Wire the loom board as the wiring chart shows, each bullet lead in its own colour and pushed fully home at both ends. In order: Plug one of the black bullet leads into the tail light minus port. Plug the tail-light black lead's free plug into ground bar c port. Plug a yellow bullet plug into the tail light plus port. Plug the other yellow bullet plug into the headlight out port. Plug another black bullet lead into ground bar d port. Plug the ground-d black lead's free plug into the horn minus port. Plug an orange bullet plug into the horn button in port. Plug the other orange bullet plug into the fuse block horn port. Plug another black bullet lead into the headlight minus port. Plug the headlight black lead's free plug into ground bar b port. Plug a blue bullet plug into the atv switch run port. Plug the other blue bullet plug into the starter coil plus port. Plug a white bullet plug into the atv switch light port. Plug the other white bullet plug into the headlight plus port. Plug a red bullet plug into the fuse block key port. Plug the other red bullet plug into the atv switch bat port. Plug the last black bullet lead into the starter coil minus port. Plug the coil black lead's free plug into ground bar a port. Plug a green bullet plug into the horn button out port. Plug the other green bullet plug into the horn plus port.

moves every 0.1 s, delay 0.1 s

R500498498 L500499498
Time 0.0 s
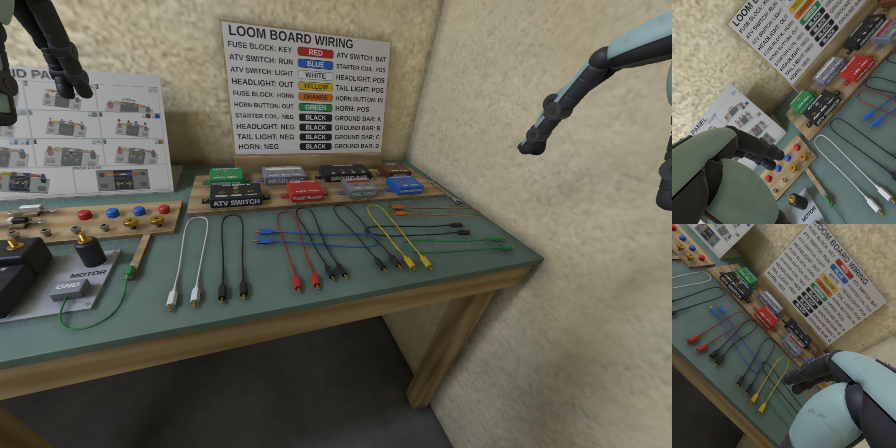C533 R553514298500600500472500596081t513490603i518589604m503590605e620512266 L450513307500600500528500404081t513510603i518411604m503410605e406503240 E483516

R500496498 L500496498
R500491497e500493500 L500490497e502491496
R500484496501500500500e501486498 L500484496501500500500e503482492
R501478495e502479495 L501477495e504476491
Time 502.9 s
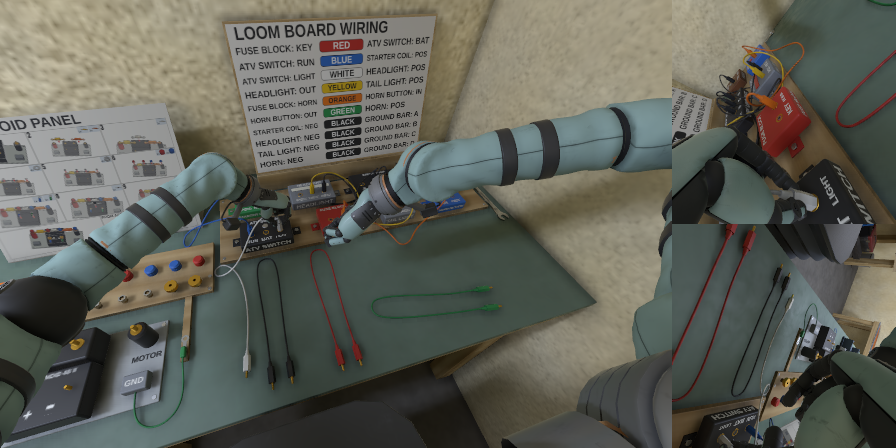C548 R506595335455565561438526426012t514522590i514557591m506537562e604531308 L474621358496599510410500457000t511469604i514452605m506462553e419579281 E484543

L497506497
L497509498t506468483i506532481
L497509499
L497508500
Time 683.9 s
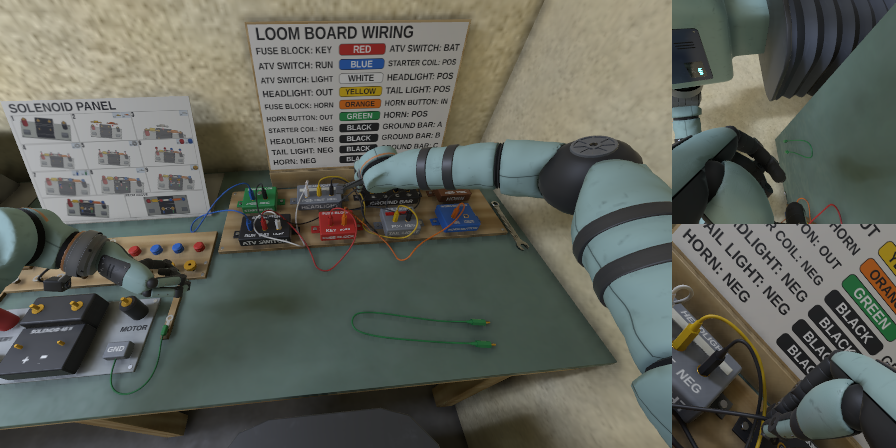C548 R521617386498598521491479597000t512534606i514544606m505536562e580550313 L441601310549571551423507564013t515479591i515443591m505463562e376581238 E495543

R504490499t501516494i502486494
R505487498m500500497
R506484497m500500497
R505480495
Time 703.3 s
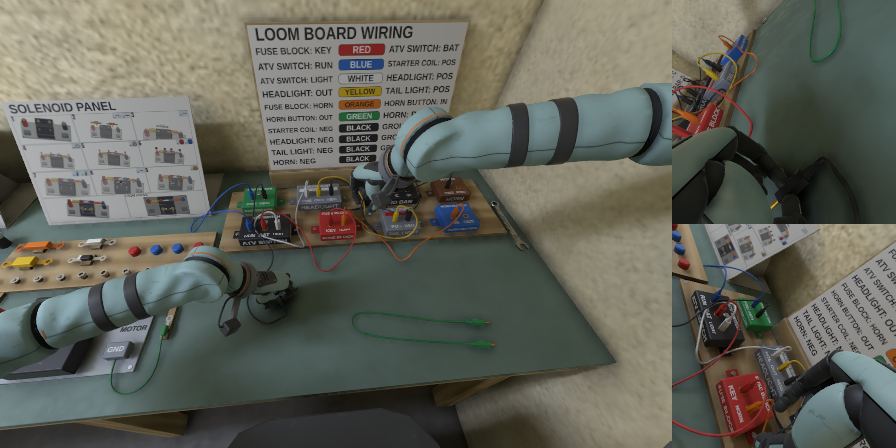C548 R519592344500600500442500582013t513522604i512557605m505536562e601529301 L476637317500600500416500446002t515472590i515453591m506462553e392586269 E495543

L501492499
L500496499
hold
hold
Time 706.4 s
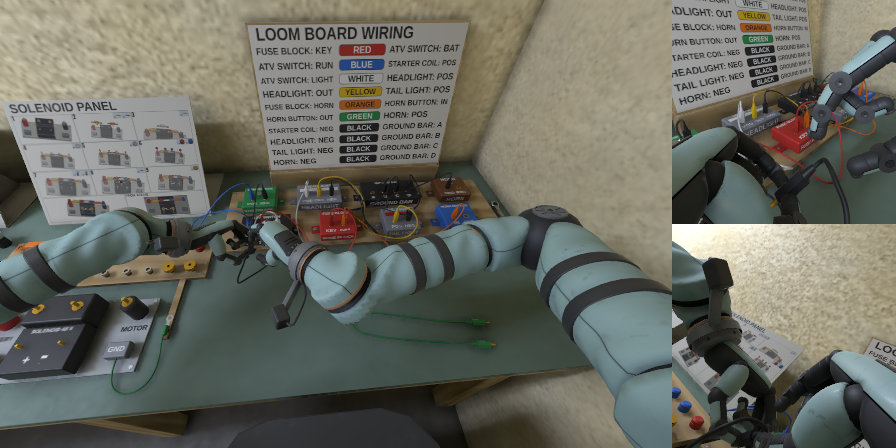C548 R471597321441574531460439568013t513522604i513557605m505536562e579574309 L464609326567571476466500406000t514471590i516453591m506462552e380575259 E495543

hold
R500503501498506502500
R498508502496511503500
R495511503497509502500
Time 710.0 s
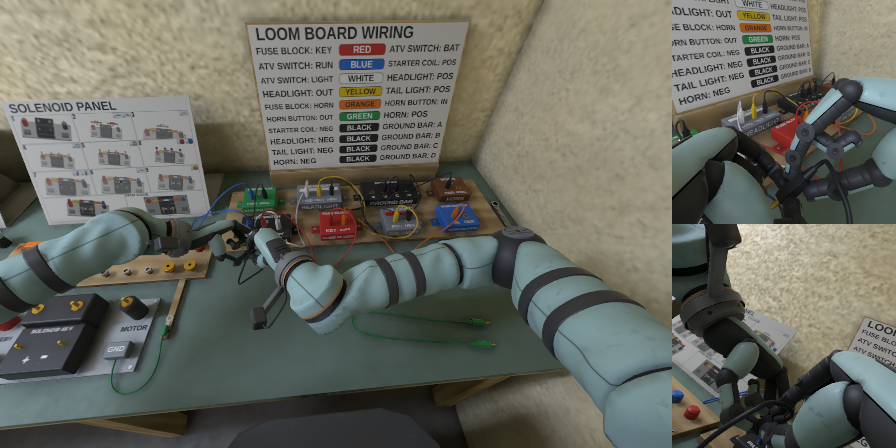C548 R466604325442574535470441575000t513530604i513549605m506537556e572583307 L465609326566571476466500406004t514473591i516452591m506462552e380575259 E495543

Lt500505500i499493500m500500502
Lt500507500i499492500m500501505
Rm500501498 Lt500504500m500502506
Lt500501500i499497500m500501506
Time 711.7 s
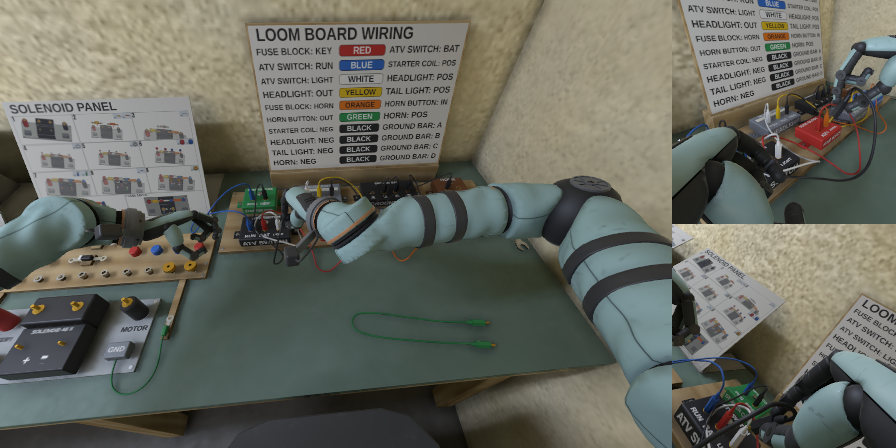C548 R484596341462589527462459583001t513530604i513549605m506538553e585561311 L445603327566571476466500406012t514478590i514443591m506464562e375568250 E495543

R535498540495501490500 L479486491
R535499540495501490500
R534501541495502490500 L501498500
R534504541495502490500
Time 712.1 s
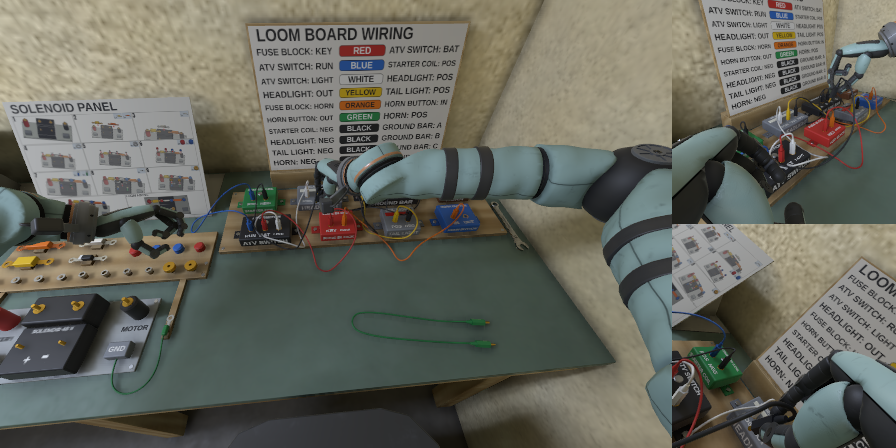C548 R499595359477595520458472586001t513530604i513549605m506538553e591550310 L435597324566571476466500406012t514478590i514443591m506464562e372563244 E495543

R533506539496502490500
R532507539496502490500
R532510539495501489500
R531514538495501488500
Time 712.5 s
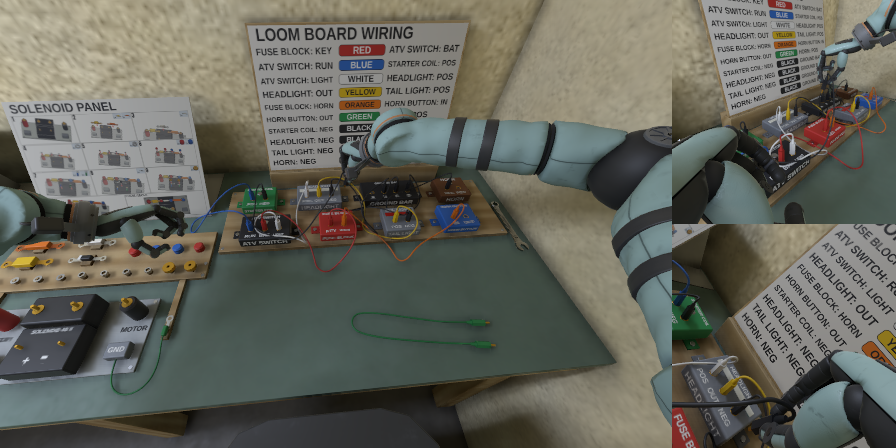C548 R514598376492599513457485589001t513530604i513549605m506538553e590545310 L435597324566571476466500406012t514478590i514443591m506464562e372563244 E495543

R528520535495502489500
R525526531496502491500
R518528521
R511527511
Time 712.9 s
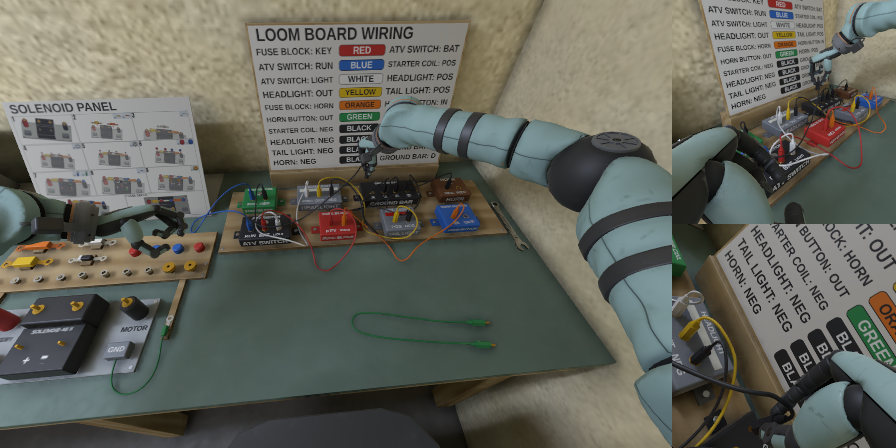C548 R527607392507600504458499591001t513530604i513549605m506538553e580550313 L435597324566571476466500406012t514478590i514443591m506464562e372563244 E495543

R506516503501500499500
R503504499
L501498498
hold
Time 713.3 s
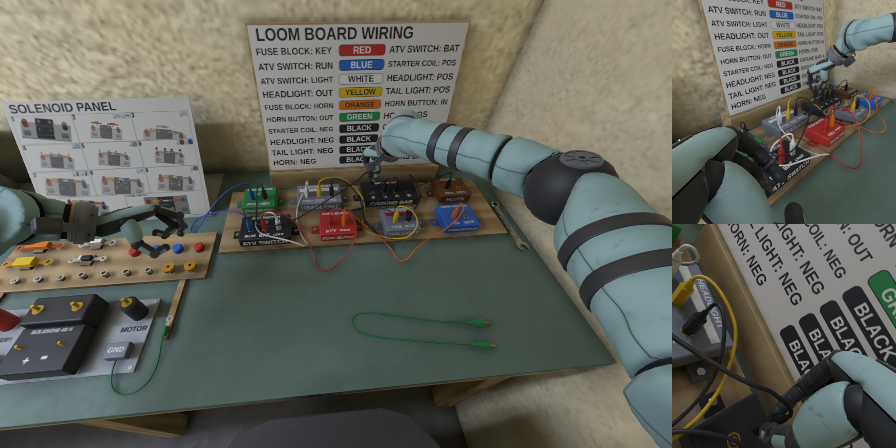C548 R530615396509599504458500591001t513530604i513549605m506538553e577555313 L435597324566571476466500406012t514478590i514443591m506464562e372563244 E495543

hold
hold
R500502499498500503500
R500505499497500505500
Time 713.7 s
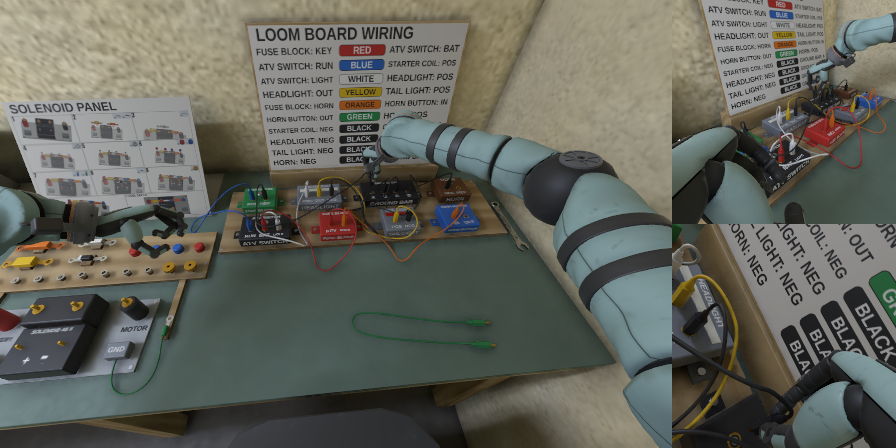C548 R530615396509600504458500591001t513530604i513549605m506538553e577555313 L435597324566571476466500406012t514478590i514443591m506464562e372563244 E495543

R501505498
R502503497
R504501494
R506500493e507496499
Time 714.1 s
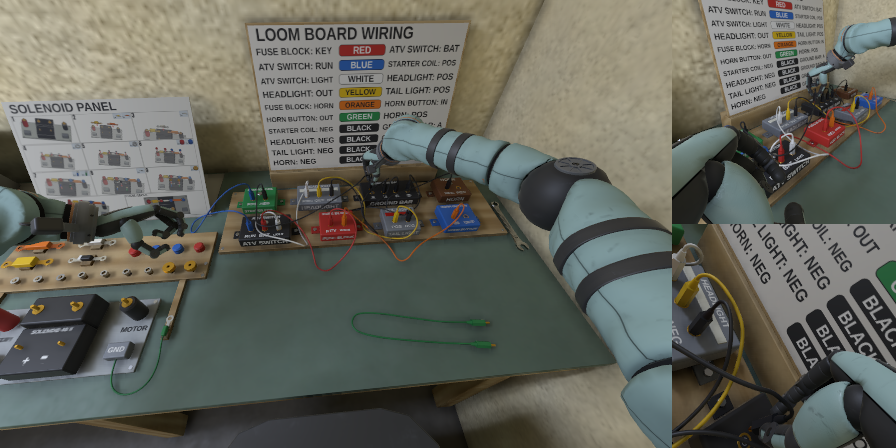C548 R529618395505600502458500591001t513530604i513549605m506538553e577558313 L435597324566571476466500406012t514478590i514443591m506464562e372563244 E495543

R505499494
hold
hold
hold
hold
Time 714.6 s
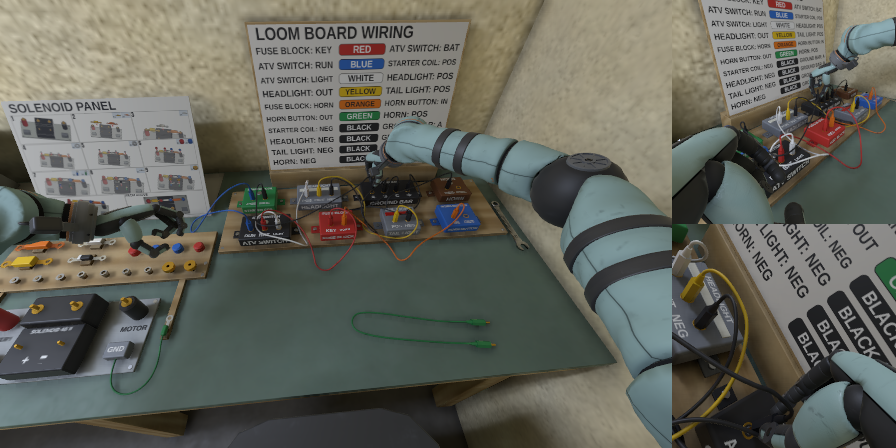C548 R531618394505600502458500591001t513530604i513549605m506538553e580556313 L435597324566571476466500406012t514478590i514443591m506464562e372563244 E495543

R501499499
hold
R501500499
R501501499
R501502499
R501503498
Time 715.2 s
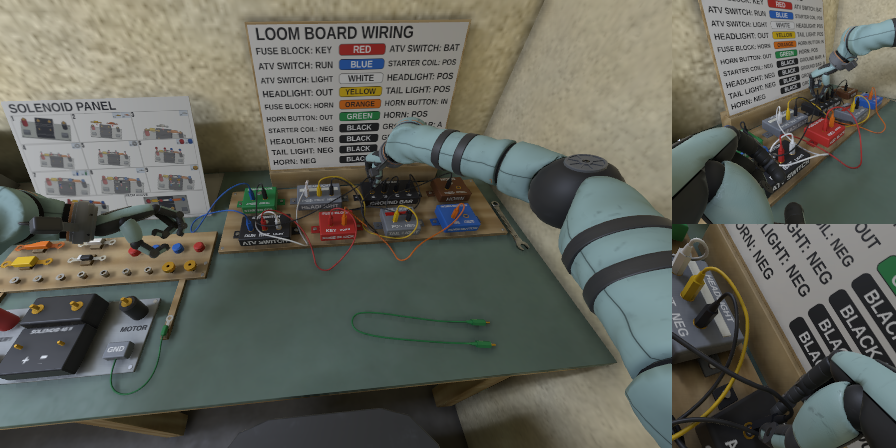C548 R531618394505600502458501591001t513530604i513549605m506538553e579556313 L435597324566571476466500406012t514478590i514443591m506464562e372563244 E495543

R501504498
hold
R502501499
R502501499
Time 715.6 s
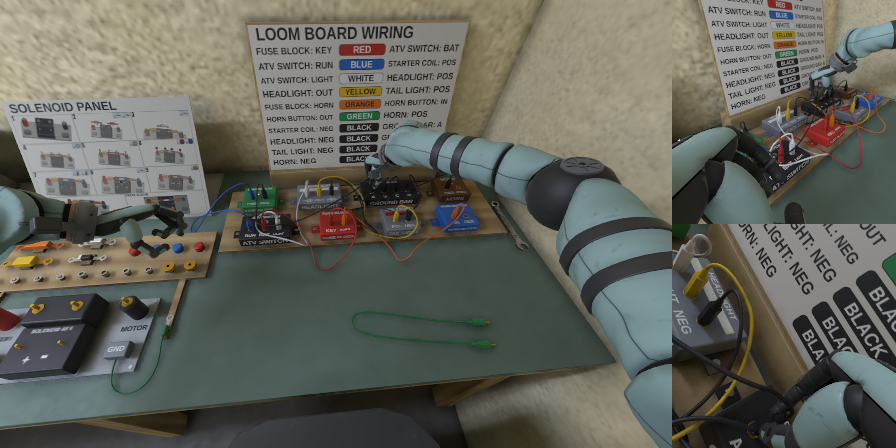C548 R531620394505600502458500591001t513530604i513549605m506538553e579557313 L435597324566571476466500406012t514478590i514443591m506464562e372563244 E495543

hold
Rt501514495i502487495
R502504499t502523490i504478490m500500501
R502507498t503528486i505473486
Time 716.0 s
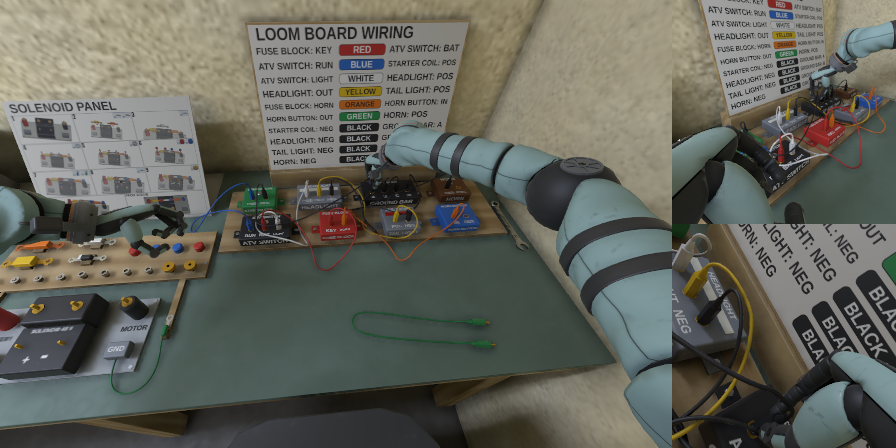C548 R531620394505600502458500591001t513530604i513549605m506538553e579557313 L435597324566571476466500406012t514478590i514443591m506464562e372563244 E495543

R502510498t504528486i506472485
R503512498m500500499
Ri505472484
hold
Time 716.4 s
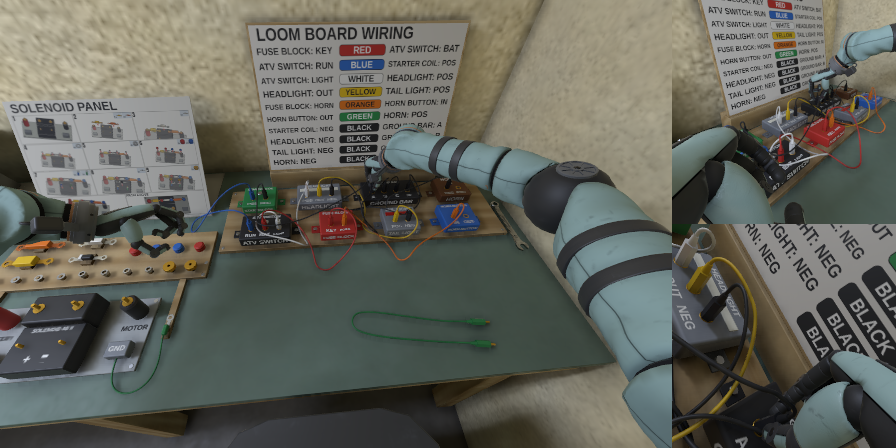C548 R531622394505600502458500591000t511531603i514548605m506538554e579559313 L435597324567571476466500406012t514478590i514443591m506464562e372563245 E495543

R503502500
R502497500
R502496500
R502496499
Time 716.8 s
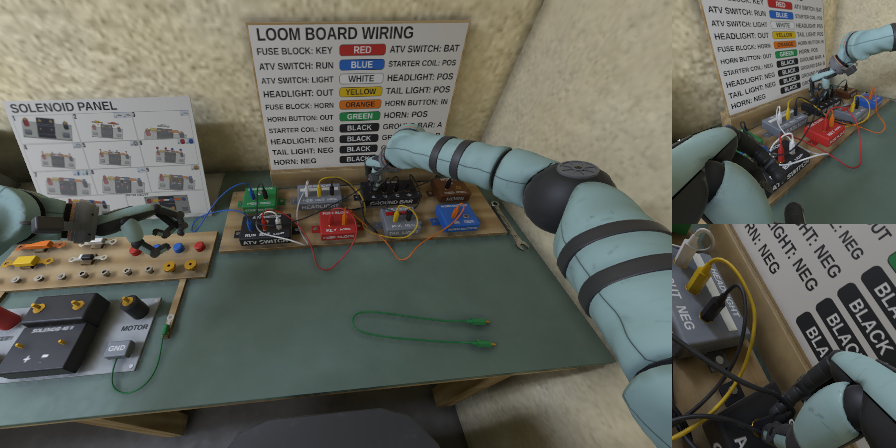C548 R531621394505600502458500591000t511531603i514548605m506538552e579558313 L435597324566571476466500406012t514478590i514443591m506464562e372563244 E495543

Rt505529485i505472484
hold
hold
hold
Rt505526487i505474486m500500501
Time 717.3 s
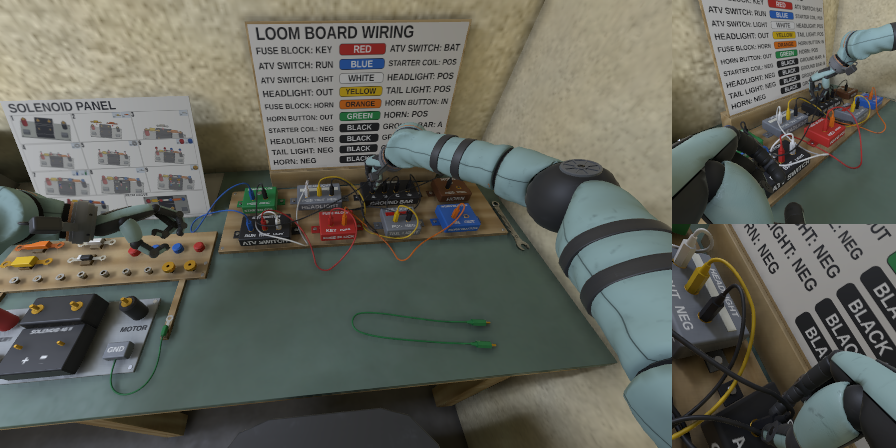C548 R531621394505600502458500591000t511531604i514548605m506538552e579558312 L435597323566571476466500406012t514478590i514443591m506464562e372563243 E495543

Rt503513495i502487494m500500503
Rt502497500i500503500m500499507
Rt502492501i499508501m500499506
Rt501491501i498509501
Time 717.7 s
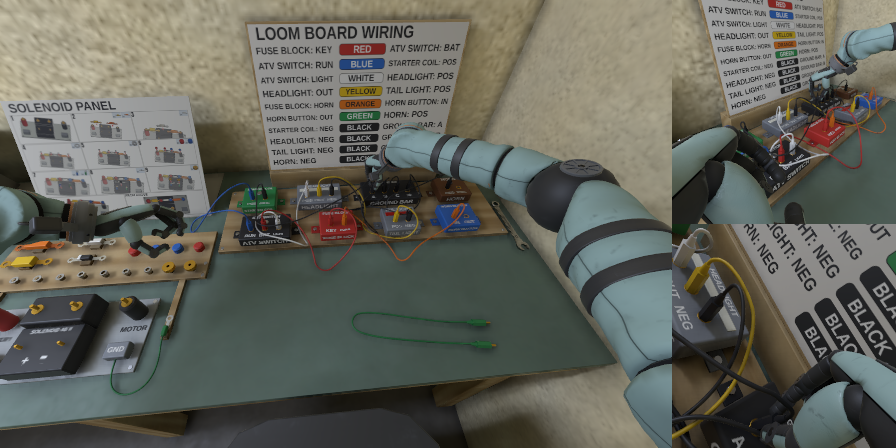C548 R531621394505600502458500591002t512529604i514550605m506537557e579558312 L435597323566571476466500406012t514478590i514443591m506464562e372563243 E495543

Rt500492501i498508500m499500504
Rt500496500i499503500m500499503
R500499499t500499500m500500502
Rt500501500i500499500m500500501
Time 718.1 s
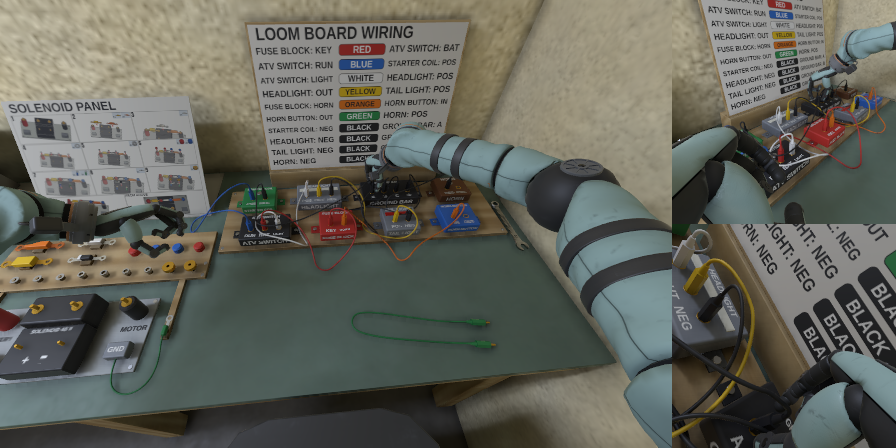C548 R531621394505600502458500591013t513521604i512558605m505536562e579558312 L435597324566571476466500406012t514478590i514443591m506464562e372563244 E495543

hold
hold
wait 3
R501496498
R501492498
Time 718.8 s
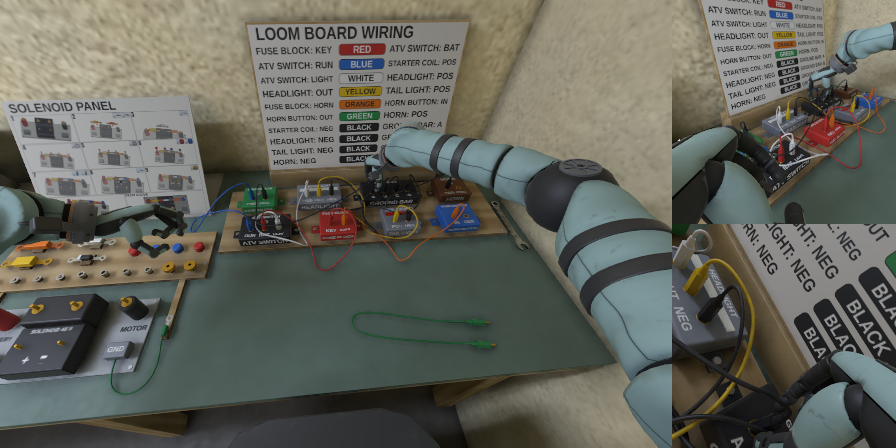C548 R531621394505600502458501591012t513522605i512557605m505536562e579558312 L435597324566571476466500406012t514478590i514443591m506464562e372563244 E495543

R501488499
R501485499
R501487498
R501493498
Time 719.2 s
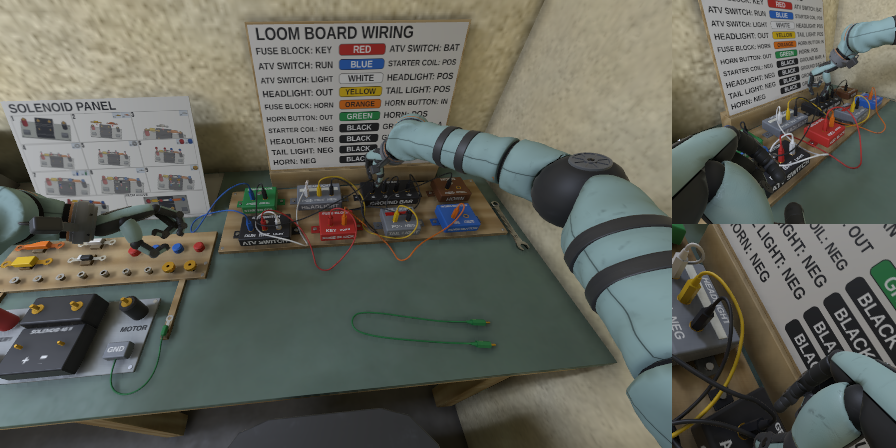C548 R531616394505600502458500591012t513522605i512557605m505536562e580556312 L435597324566571476466500406012t514478590i514443591m506464562e372563244 E495543

hold
hold
R501489499 L504497499504506503500t500499500i500501500
R501479498 L508495498507512506500t501496499i501504499m500500498
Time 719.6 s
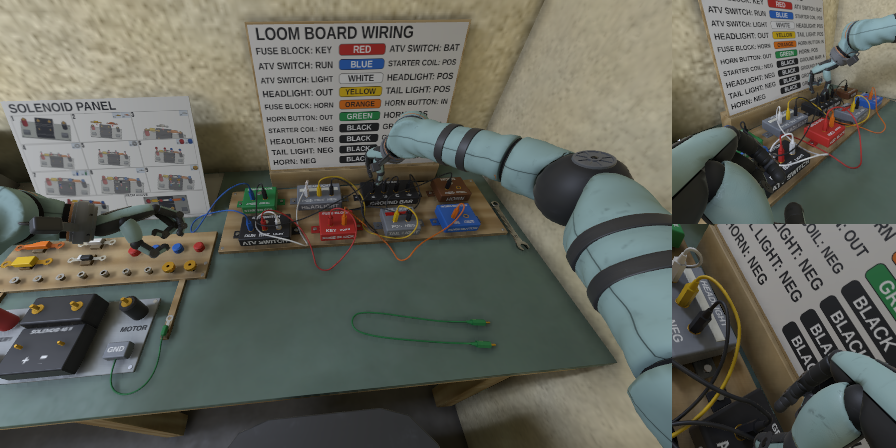C548 R531615394505600502458501591012t513522605i512557605m505536562e580555312 L435597324566571475464500407012t514478590i514443591m506464562e372563244 E495543

R501473497 L513495496508513507500t500499500i500501500m500499500
R501471495 L518497495508513507500t500496499i500503499m500500499
R502470491 L523499494508514507500t500501501i500499501m500500501
R502472488e509481497 L527501493508514507500
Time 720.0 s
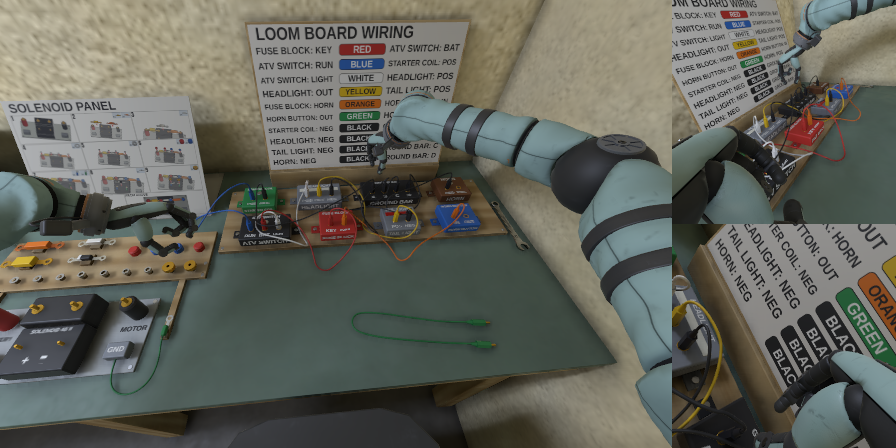C548 R531603392505600502458500591012t513522605i512557605m505536562e583549312 L441596322552581473446507416008t514475590i515446591m506463562e374564248 E495543

R502483491 L531502492508514507500
R502493496 L534504491508513507500t500501500
L537506490508513507500
L539507490508514506500
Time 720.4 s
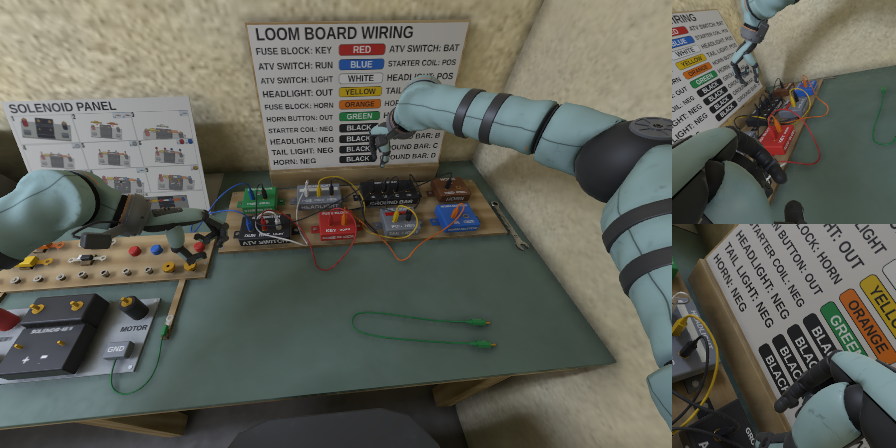C548 R532598390505600502458500591012t513522605i512557605m505536562e586544311 L454599319537589473429509430010t514477591i515445592m506464562e377567256 E495543

L541508489508514506500
L542509488508513507500
L543510488508513507500
L543511488508513506500
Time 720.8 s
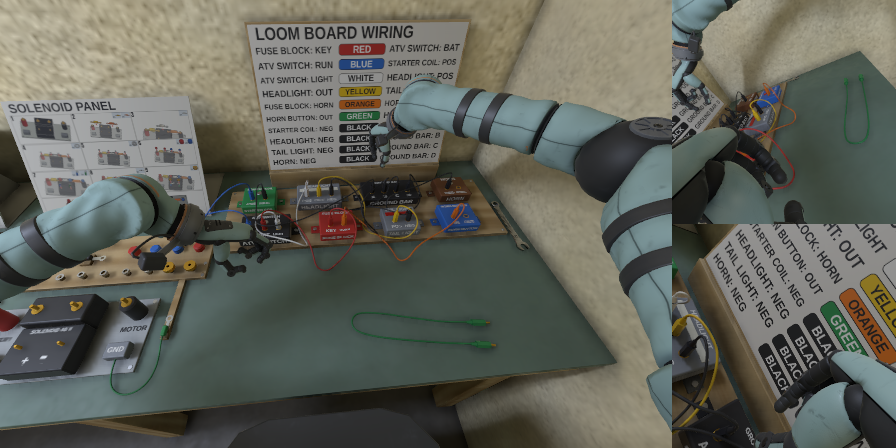C548 R532598390505600502458500591012t513522605i512557605m505536562e586544311 L471603315523595478415508448010t514477590i515445592m506464562e383572266 E495543

L543512488508514506500
L542513489508514507500
L541515489508513507500
L539515489508513506500
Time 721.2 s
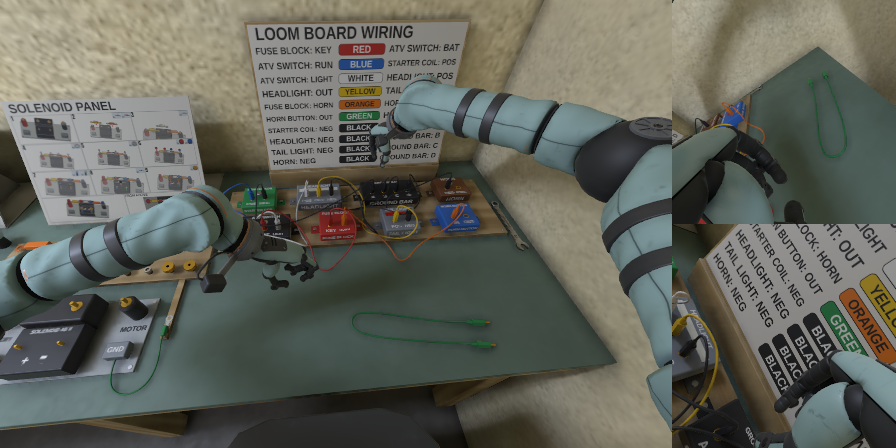C548 R532598390505600502458500591012t513522605i512557605m505536562e586544311 L489610310509599486405504468010t514477590i515445592m506464562e395577279 E495543

L536516489508514506500
L534517489508513506500
L534521490506509505500e535516512
L532525490504506503500e533520506
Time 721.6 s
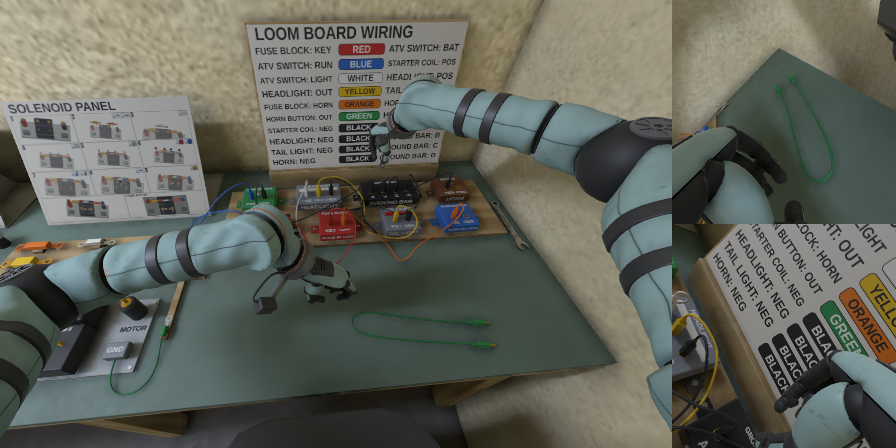C548 R531598390505600502458500591012t513522605i512557605m505536562e586544311 L505618306498600497401497487010t514477590i515445592m506464562e410581288 E495543

L525528492502503501500e525522499
L516527495
L507517496
L501504498
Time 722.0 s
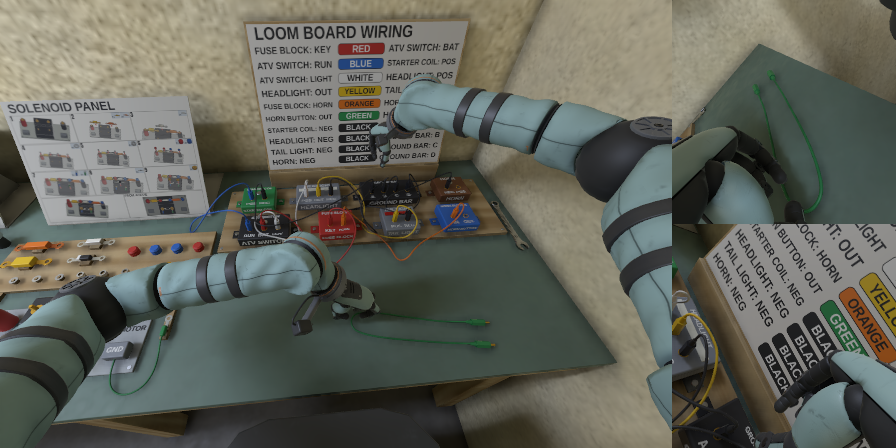C548 R531598390505600502458500591012t513522605i512557605m505536562e585544311 L514630304495600499401495491010t514477590i515445592m506464562e422590289 E495543

L500499499
hold
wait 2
R498498498 L499498499
L498498499
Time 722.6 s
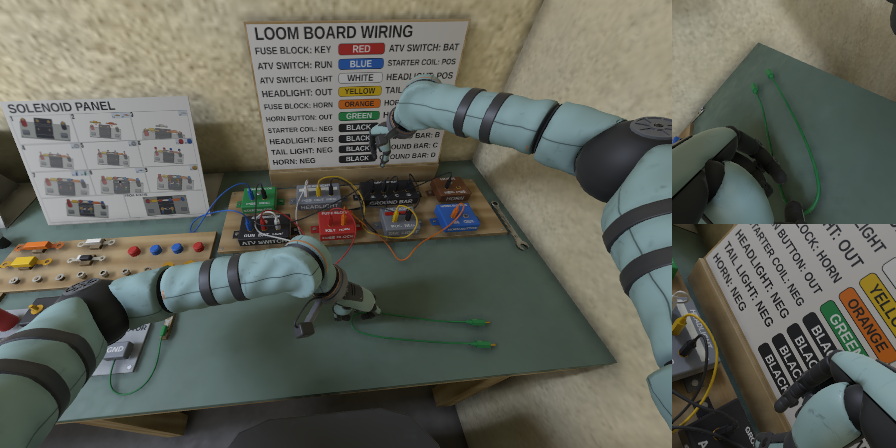C548 R531598390505600502458500591012t513522605i512557605m505536562e586544311 L515631304496600500401496491010t514477590i515445592m506464562e422591288 E495543

hold
hold
hold
L498504500
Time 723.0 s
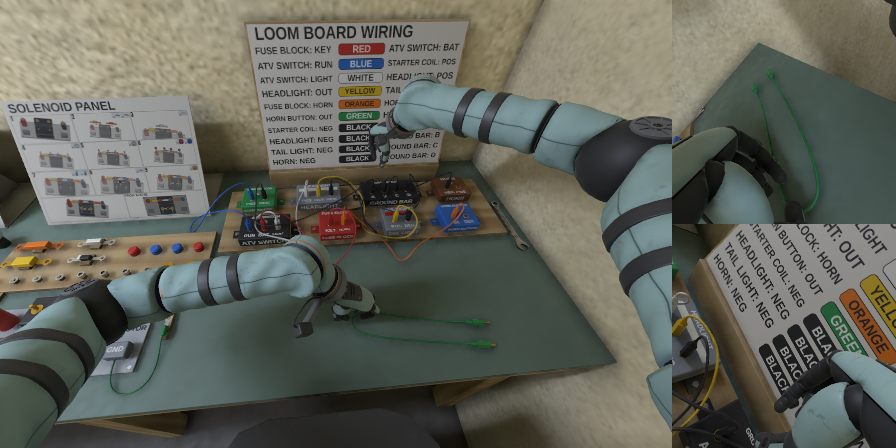C548 R531597390505600502458500591012t513522605i512557605m505536562e586544311 L515631304496600500401496491010t514477590i515445592m506464562e422591288 E495543

L497509500
L498510499
L500510499
L500510499
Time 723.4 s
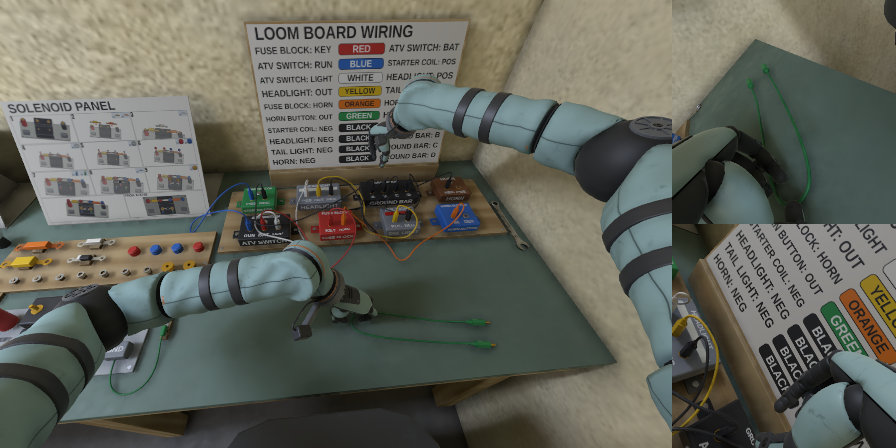C548 R531597390505600502458500591012t513522605i512557605m505536562e586544311 L514635304496600500401496491010t514477590i515445592m506464562e422593287 E495543

L500509499
L497505499
L492501498
L487500498
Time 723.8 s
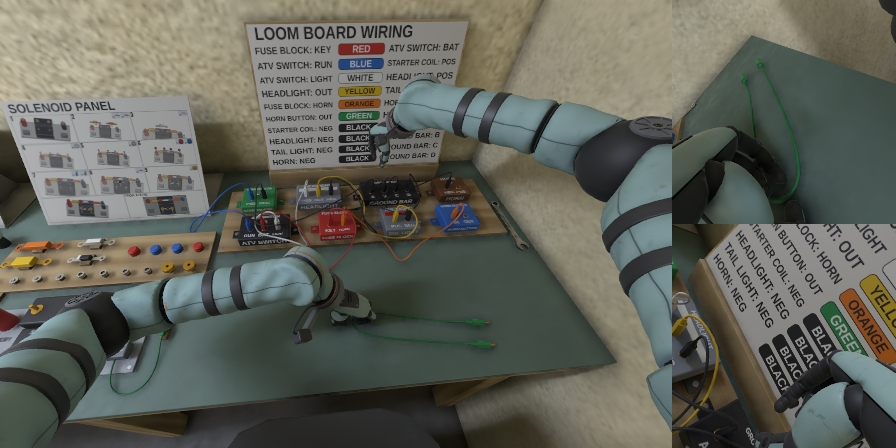C548 R531597390505600502458500591012t513522605i512557605m505536562e585544311 L513638304496600500401496491010t514477590i515445591m506464562e422595285 E495543

L483500498i499499500
L479500497
L474500496
L468500495
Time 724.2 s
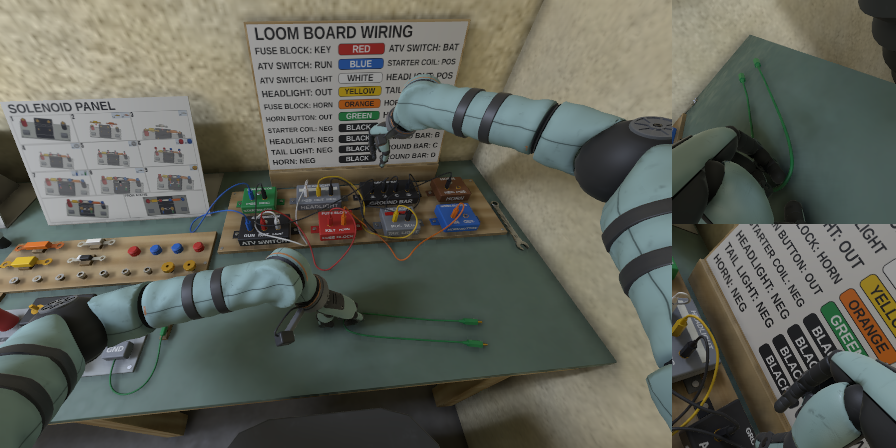C548 R531597390505600502458500591012t513522605i512557605m505536562e585544311 L506638303496600500401496491010t514477590i514444591m506464562e415594283 E495543

L463500495i500500501
L461499495e469493481
L461499495e470492479
L461500495
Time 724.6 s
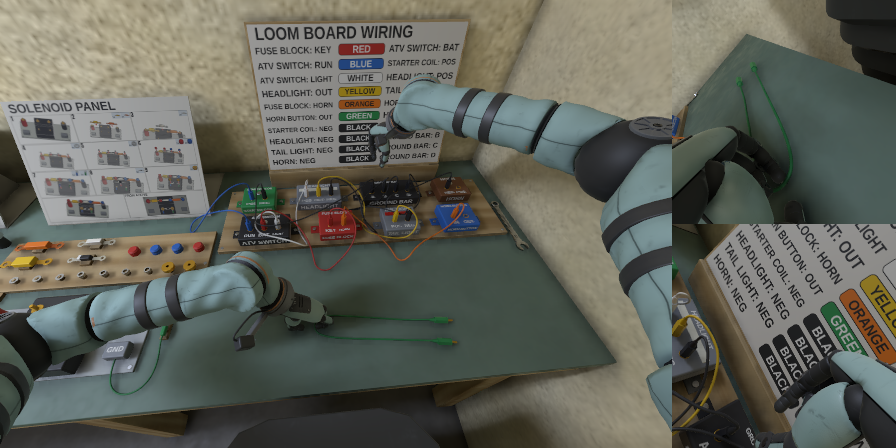C548 R531598390505600502458500591012t513522605i512557605m505536562e586544311 L490638302496600500401496491011t514477590i514444591m506464562e403591276 E495543

L461500495
L461500494
L461500494i499501501
L461500495
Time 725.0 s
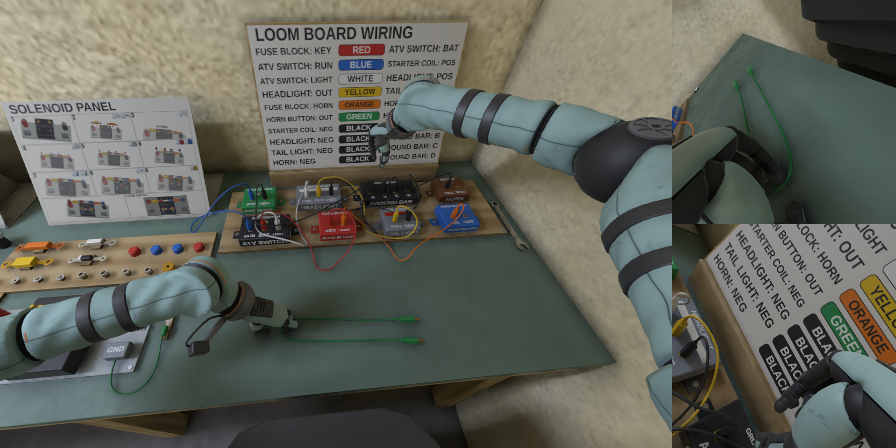C548 R531598390505600502458500591012t513522605i512557605m505536562e585544311 L474638300496600500400496491011t514477590i514444591m506464562e390586267 E495543

L461500495
L461500494
L462500495
L467500496
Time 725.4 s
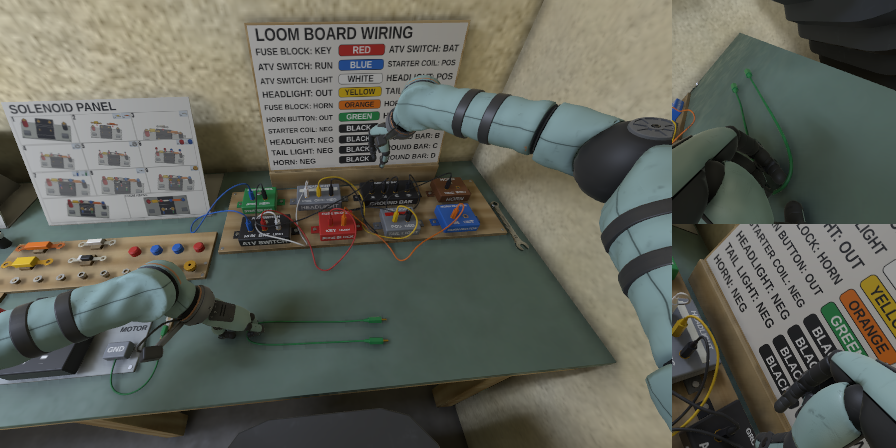C548 R531598390505600502458500591012t513522605i512557605m505536562e586544311 L457638298496600500400496491010t514477590i514445592m506464562e380578256 E495543

R500499499 L475499497
L488494498i499500501
L498488499
L503480499i500500499
